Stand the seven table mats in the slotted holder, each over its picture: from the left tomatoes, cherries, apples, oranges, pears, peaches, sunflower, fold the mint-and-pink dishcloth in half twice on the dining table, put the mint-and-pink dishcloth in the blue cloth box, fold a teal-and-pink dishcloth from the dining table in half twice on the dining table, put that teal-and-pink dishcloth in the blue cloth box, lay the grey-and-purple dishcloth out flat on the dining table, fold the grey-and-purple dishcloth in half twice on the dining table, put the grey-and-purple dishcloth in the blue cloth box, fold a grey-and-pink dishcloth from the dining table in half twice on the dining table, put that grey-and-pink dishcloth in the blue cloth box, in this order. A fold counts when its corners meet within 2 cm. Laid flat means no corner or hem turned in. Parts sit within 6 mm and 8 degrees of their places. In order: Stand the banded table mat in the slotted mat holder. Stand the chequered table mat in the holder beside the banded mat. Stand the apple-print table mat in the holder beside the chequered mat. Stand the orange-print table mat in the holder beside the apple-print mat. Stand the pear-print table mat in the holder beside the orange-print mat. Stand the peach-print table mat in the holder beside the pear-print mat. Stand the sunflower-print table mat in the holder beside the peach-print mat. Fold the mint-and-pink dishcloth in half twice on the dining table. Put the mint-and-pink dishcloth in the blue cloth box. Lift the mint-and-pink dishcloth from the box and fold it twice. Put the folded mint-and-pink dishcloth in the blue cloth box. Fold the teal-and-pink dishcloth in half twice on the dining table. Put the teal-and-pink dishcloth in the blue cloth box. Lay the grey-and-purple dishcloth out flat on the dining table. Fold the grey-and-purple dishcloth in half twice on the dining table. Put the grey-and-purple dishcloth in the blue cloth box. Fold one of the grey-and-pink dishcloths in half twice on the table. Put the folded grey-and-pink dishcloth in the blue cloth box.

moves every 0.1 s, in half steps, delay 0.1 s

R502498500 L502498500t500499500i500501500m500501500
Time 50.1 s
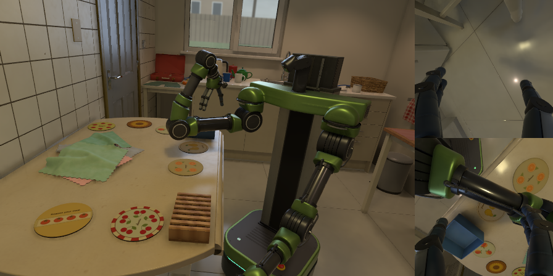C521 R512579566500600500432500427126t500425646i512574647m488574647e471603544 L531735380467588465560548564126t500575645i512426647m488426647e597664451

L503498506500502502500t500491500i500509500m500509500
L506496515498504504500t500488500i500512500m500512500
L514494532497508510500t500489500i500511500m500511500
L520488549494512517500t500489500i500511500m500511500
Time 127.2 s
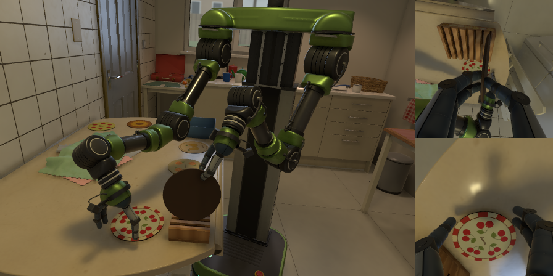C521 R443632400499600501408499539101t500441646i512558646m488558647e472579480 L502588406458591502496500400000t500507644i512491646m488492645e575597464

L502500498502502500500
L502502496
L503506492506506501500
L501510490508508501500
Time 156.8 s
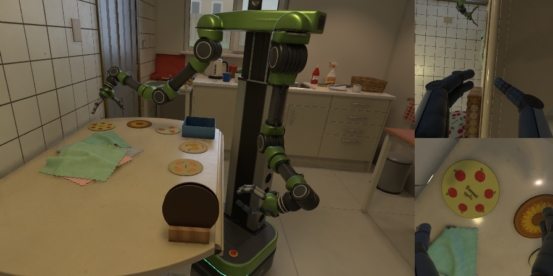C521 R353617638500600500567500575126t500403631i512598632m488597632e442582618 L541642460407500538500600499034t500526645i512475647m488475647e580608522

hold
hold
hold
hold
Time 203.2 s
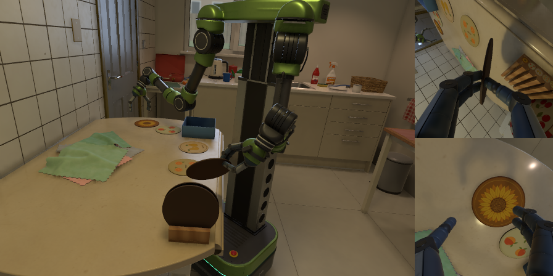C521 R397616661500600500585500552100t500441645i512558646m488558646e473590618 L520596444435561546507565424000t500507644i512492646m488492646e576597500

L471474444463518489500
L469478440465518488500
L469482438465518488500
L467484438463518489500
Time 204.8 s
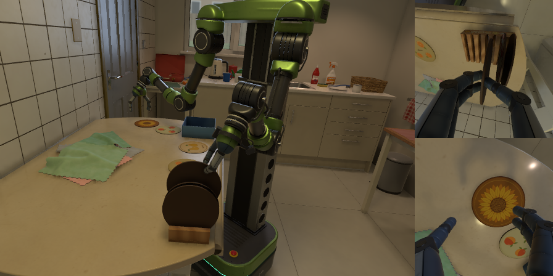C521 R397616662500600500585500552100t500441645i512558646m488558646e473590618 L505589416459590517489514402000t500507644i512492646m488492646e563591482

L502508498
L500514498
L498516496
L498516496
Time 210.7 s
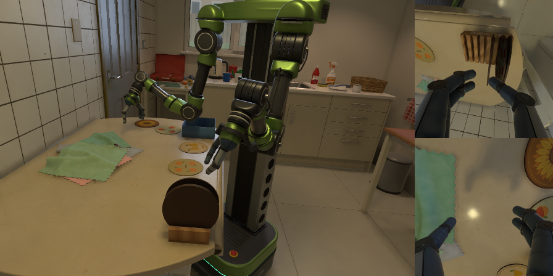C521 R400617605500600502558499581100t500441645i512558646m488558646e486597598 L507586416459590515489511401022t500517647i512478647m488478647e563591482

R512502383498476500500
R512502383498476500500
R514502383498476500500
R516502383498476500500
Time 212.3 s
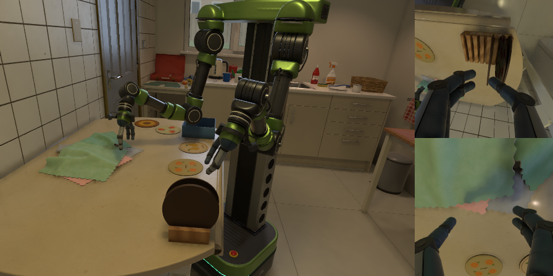C521 R413620524500600502505498600100t500441645i512558646m488558646e483596581 L507586415459590515489512401022t500517647i512478647m488478647e563591482

R538502388500476500500
R540502388498476500500
R540502388498478500500
R540502388498478500500
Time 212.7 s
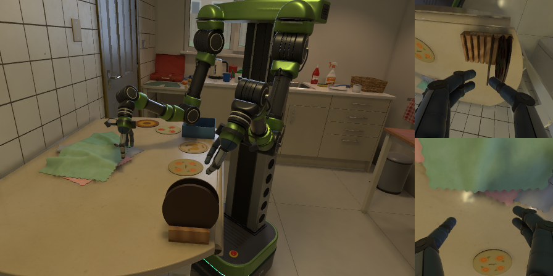C521 R419620504500600502491498600100t500441646i512558646m488558646e480594573 L507586415459590515489512401022t500517647i512478647m488478647e563591482

R542502390498478500500
R542502390498478500500
R542502390498478500500
R542502390498478500500
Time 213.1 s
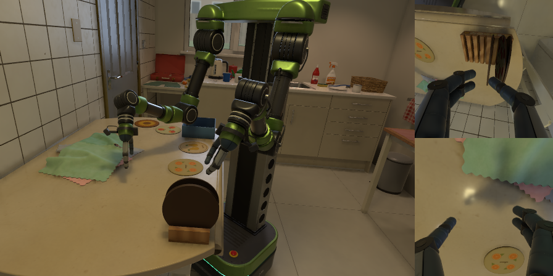C521 R427621483500600502477498597100t500441645i512558646m488558646e477590563 L507586415459590515489512401022t500517647i512478647m488478647e563591482

R542502390498478500500
R542504390498478500500 L500498502
R540502390498478500500
R536502400500480500500
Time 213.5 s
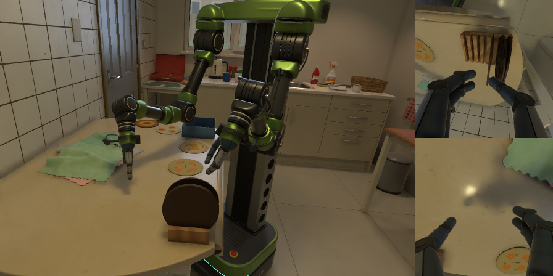C521 R433622466500600502465498594100t500441646i512558646m488558646e475584551 L507586415459590515489512401022t500517647i512478647m488478647e563591482

R533500411500482500500
R526500435498486500500
R517498456498490500500
R511498479
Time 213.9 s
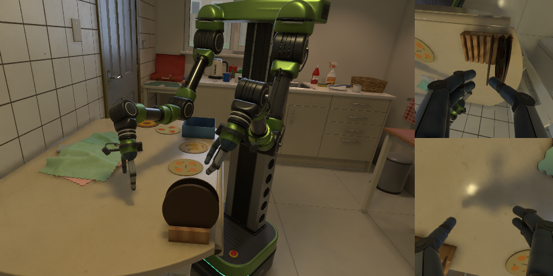C521 R437622452500600502457498590100t500441645i512558646m488558646e473578542 L507586415459590515489512401022t500517647i512478647m488478647e563591482

hold
hold
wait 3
R498498504 L500498504
hold
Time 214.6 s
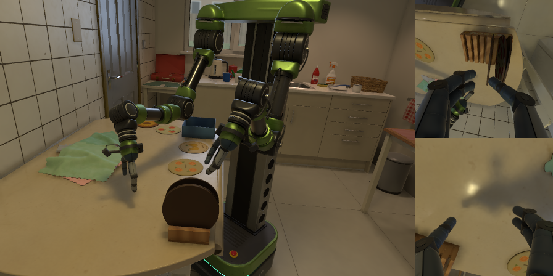C521 R438622451500600502456498590100t500441646i512558646m488558646e473577541 L507586415459590515489512401022t500517647i512478647m488478647e563591482

hold
L500498504
hold
hold
L500498502 B497500498
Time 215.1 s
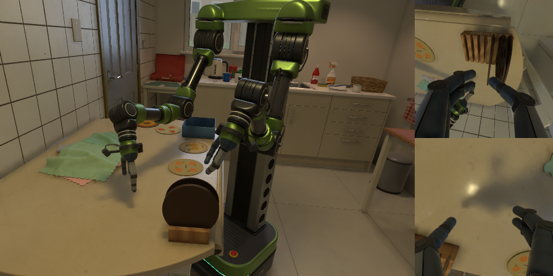C521 R438622451500600502456498590100t500441646i512558646m488558646e473577541 L507586416459590515489512401022t500517647i512478647m488478647e563591482

B487501492
R502498504 B473503483
B459505474
R507492509498500502500 B448506467
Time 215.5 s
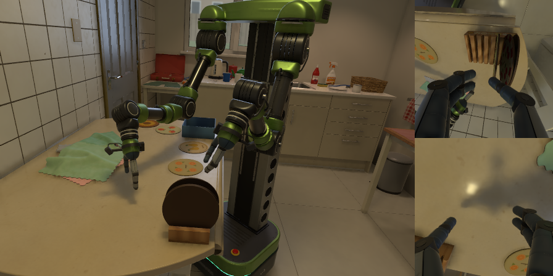C521 R440623462500600502460498592100t500441646i512558646m488558646e480577551 L507587424460590517485512402022t500517647i512478647m488478647e567591488

R505494507 B441507463
B438508460
B438508460
B442508463
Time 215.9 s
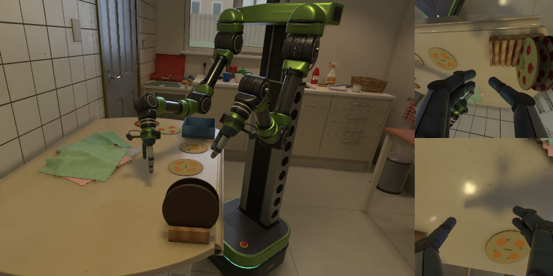C521 R451622496500600502472498596100t500441646i512558646m488558646e499577575 L513586449462590522473511405022t500517647i512478647m488478647e578591503

B449507468
B460505474
B473503482
B487501491
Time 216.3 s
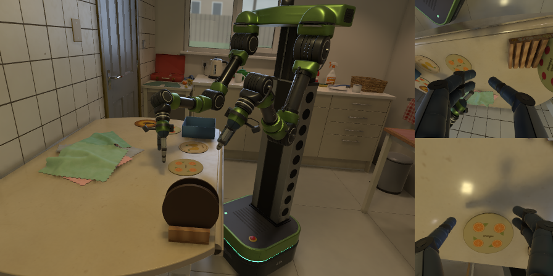C521 R459622512500600501479499598100t500441646i512558646m488558646e514577590 L518586461464590524466511407022t500517647i512478647m488478647e587591511

hold
hold
hold
hold
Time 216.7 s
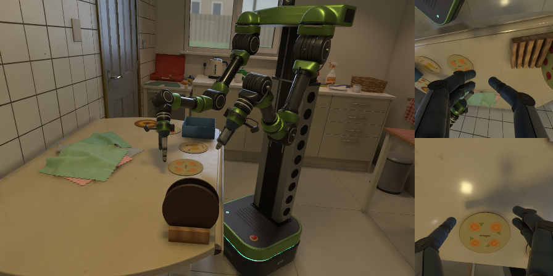C521 R458623512500600502479498598100t500441645i512558646m488558646e514577591 L516587461464590524466512407022t500517647i512478647m488478647e587591512

hold
hold
hold
hold
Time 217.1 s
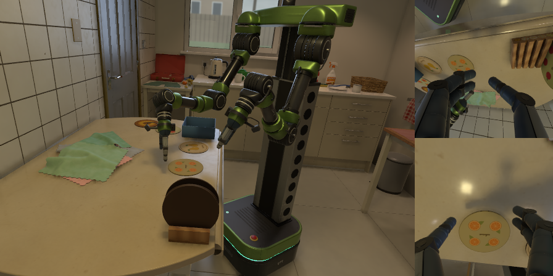C521 R459622513500600502479498598100t500441646i512558646m488558646e515577591 L517586461464590524466512407022t500517647i512478647m488478647e588591512

hold
hold
hold
hold
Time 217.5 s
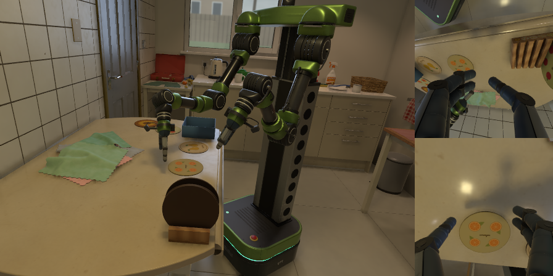C521 R459622512500600502479498598100t500441646i512558646m488558646e515577591 L517586461464590524466512407022t500517647i512478647m488478647e588591512

R502500502 L499504510502500502500t500508499i500498500m500498500
R502504500500498500500 L494514517505498505500t500511499i500496500m500496500
R506508501500494500500 L490530535513496508500
R508514499500492500500 L484544552519496512500
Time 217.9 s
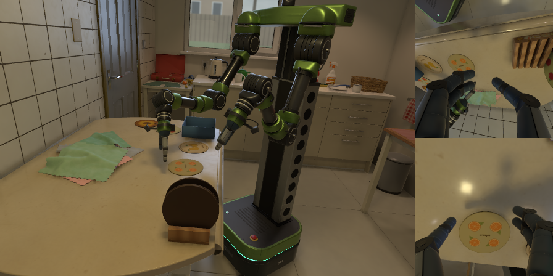C521 R459623512500600502478498597100t500441645i512558646m488558646e515577591 L516589463462588527467514407034t500526646i512475647m488475647e589592514

R510518499500490500500 L481558570526494515500
R512522497500490500500 L478566582530492520500
R512522497500488500500 L479568588534490520500
R512524497500488500500 L483566591536488520500
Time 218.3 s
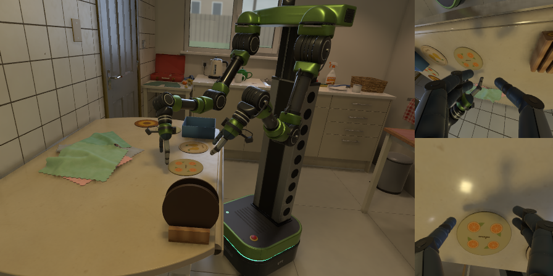C521 R461627512500600502472498596100t500441646i512558646m488558646e515577590 L512599476452579539469526409037t500528646i512474647m488474647e597596523

R512524497500488500500 L489560589536486518500
R512524497498488500500 L493556590536486517500
R512522497498490500500 L498550586536486517500
R510522499500492500500 L502546583538484515500
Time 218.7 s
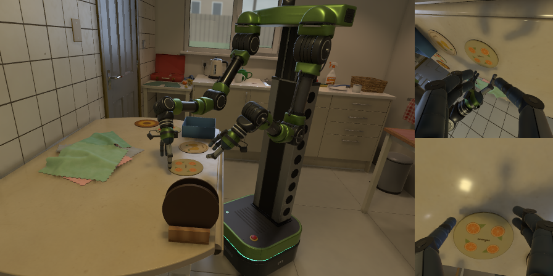C521 R463632511500600501465499594100t500441646i512558646m488558646e515577590 L510610494440562551473544415037t500528646i512474647m488474647e607598534

R508518499500494502500 L506542579538484515500
R508516501 L509538578537482513500
R506516501500496500500 L513534574537482513500
R506516503500498500500 L516532570537482511500
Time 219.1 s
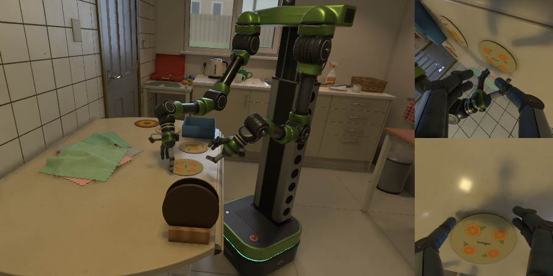C521 R464635511499600502462498593100t500441646i512558646m488558646e516578590 L511616505431547556477559422037t500528646i512474647m488474647e617598543

R504514502 L520530567537482509500
R506514503 L521528563537480509500
R504512502 L525524559537480507500
R504510502 L527524556537478507500
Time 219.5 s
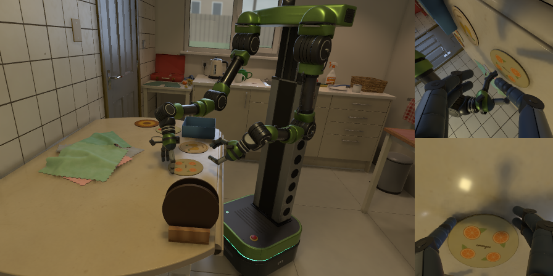C521 R464637511499600502462498592100t500441645i512558646m488558646e516578590 L514620516423530556482574435037t500528646i512474647m488474647e627597551

R504506502 L530522552536478504500
R506506503 L532520550536478504500
R508504503 L533518546536478504500
R509502505 L535518543536476502500
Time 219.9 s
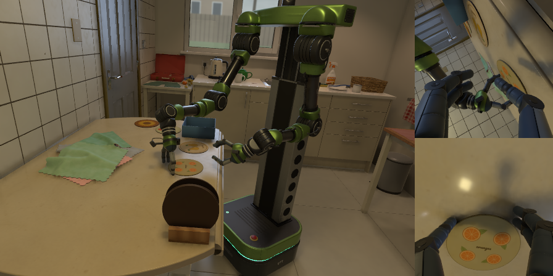C521 R465639511499600502462498592100t500441645i512558646m488558646e517578590 L519624524415517550488586450037t500528646i512474647m488474647e637594558

R511500505t500499500 L538520539534476502500
R513500508 L542518537534476500500
R519500510 L544518534534476500500
R524500517 L547518530534474500500
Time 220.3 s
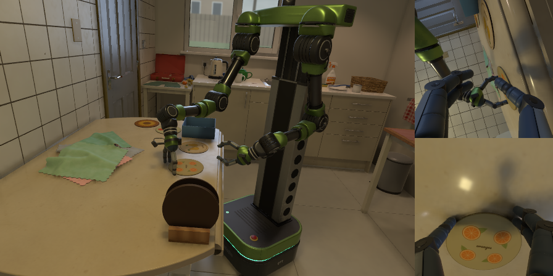C521 R467639512499600501462498593101t500440645i512558646m488558646e518580592 L526627530408507540493594468037t500528646i512474647m488474647e646589564

R530500522500502500500 L547518528534474500500
R531500524 L549518526534474498500
R533500524t500501500 L549522524532474498500
R533500524500502500500 L546530520531474498500
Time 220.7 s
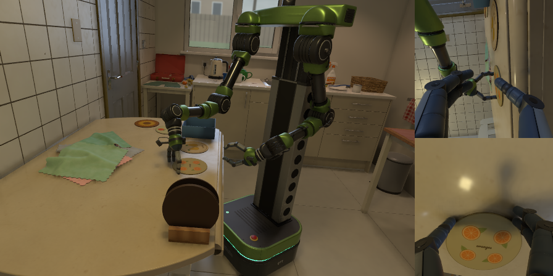C521 R472639515499600501463499593101t500440645i512558646m488558646e523584596 L534630534403501526498599487037t500528646i512474647m488474647e655583569

R533500524 L530546516525478497500
R533500526500504500500 L513560512518484498500
R531500526t500501500 L497558508
R531500526 L492544503
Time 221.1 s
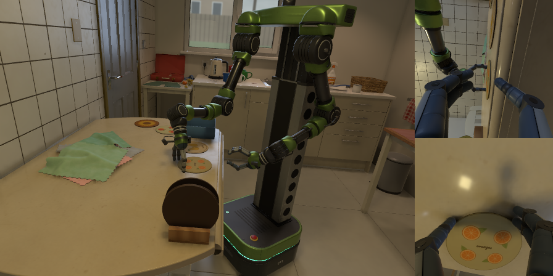C521 R477639519499600501465499594101t500440645i512558646m488558646e528588601 L537639536401500515500600499037t500528646i512474647m488474647e659582566

R531500524502502500500 L494522501
R533500526
R535500526500502500500
R533500526500502500500
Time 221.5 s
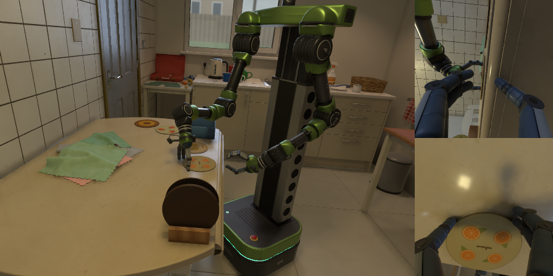C521 R483639523499600501466499594101t500440645i512558646m488558646e532591605 L536642536401500515500600500037t500528646i512474647m488474647e658583564

R533500524
R533500524502504500500t500502501 L500500502
R533500524
R533500526
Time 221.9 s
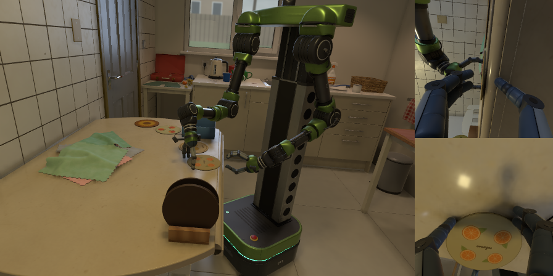C521 R489639528499600501468498595101t500441646i512558646m488558646e537593610 L536642536401500515500600500037t500528646i512474647m488474647e658583564

R533500526500502498500
R533500526
R533500526500502500500
R533500526
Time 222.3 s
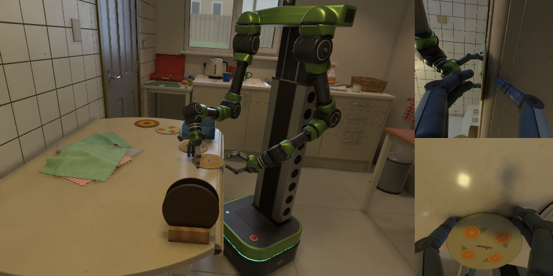C521 R494639532500600501469499595100t500441646i512558646m488559646e541595615 L536642536401500515500600500037t500528646i512474647m488474647e658583564

R529500524502502500500t500501500
R526500519
R520500515
R515500512500502500500
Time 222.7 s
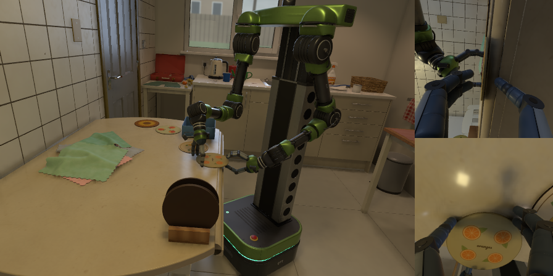C521 R498639535500600501470498595100t500441646i512558646m488559646e544597619 L536642536401500515500600500037t500528646i512474647m488474647e658583564

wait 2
Rt500501500
Rt500500499
Rt500500499
Rt500499500
Rt500500501
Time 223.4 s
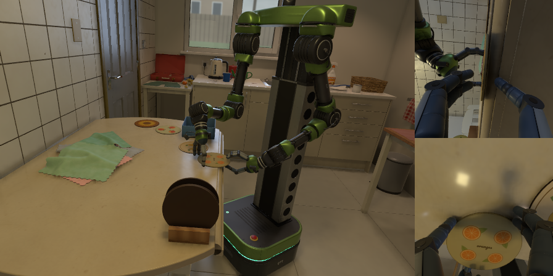C521 R499639536500600501470499595101t500441645i512558646m488559646e545597620 L536642536401500515500600500037t500528646i512474647m488474647e658583564

Lt500494500i500506500m500505500
R500496500 L500500504
R498490500 L499500506t500494500m500505500
R496480500 L497498508t500494500i500506500m500505500
R494472499 Lt500494500i500506500m500505500
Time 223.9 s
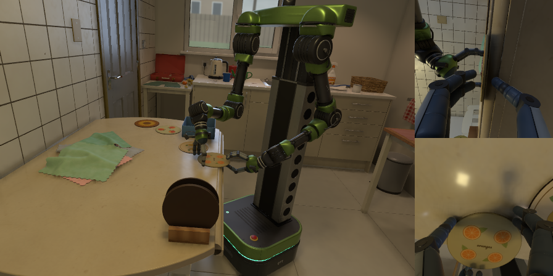C521 R499637535500600501470499595100t500441646i512558646m488559646e545597619 L536642537401500515500600500024t500521646i512480647m488479647e659583562

R494466501 Lt500494500i500506500m500505500
R486466512500504500500 Lt500494500i500506500m500505500
R474466531500512500500 Lt500494500i500506500m500505500
R459472555500520500500 Lt500494500i500506500m500505500
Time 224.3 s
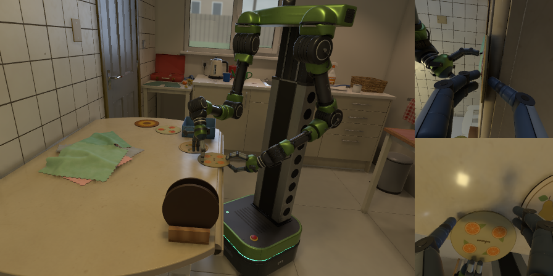C521 R496632537500600501473499596100t500441646i512558646m488559646e544597619 L535642537401500515500600500010t500513646i512487647m488485647e659583562

R450480579500528500500 Lt500494500i500506500m500505500
R444488592500532500500 Lt500494500i500506500m500505500
R442492598500536500500 Lt500499500i500501500m500505500
R442494600502536500500 Lt500500499i500501499m500505500
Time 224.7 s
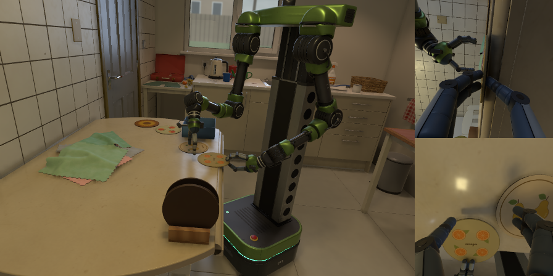C521 R487629551500600501490499600100t500441646i512558646m488559646e546598625 L535642537401500515500600500002t500509647i512491648m488490647e659583562

R442494600502536500500 Lt500492496i500507497m500504498
R452496583502530500500 Lt500479490i500516493m500512494
R472496551 Lt500470482i500524488m500520489
R489498521 Lt500468479i500526486m500523487
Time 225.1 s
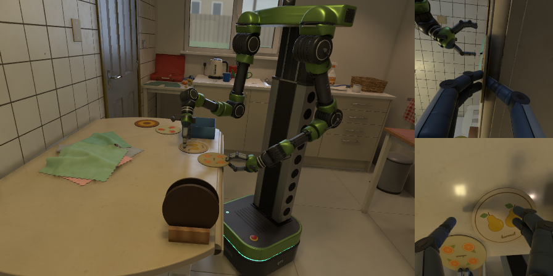C521 R479628566501600501509499600100t500441646i512558646m488559646e548598629 L535642537401500515500600500000t500507645i512492647m488492646e659583562

hold
Lt500470480i500527485
hold
hold
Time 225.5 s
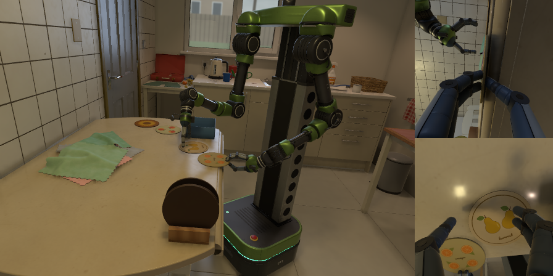C521 R478628566501600502509498600100t500441646i512558646m488559646e548598629 L535642537401500515500600500000t500507645i512492647m488492646e659583562

hold
L502502500
hold
R502500498
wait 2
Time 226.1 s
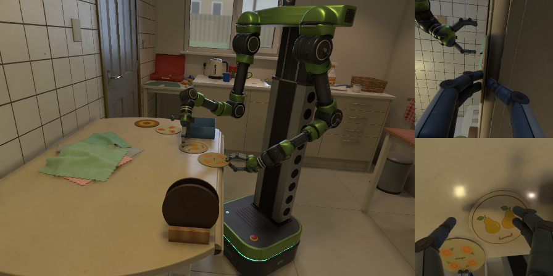C521 R478628566500600502509498600100t500441646i512558646m488559646e548598629 L535642537401500515500600500000t500507645i512492647m488492646e659583562

hold
R480496534500512500500 L500494500
R460494566500524500500 L500486500
R449494586500530500500 L502474500
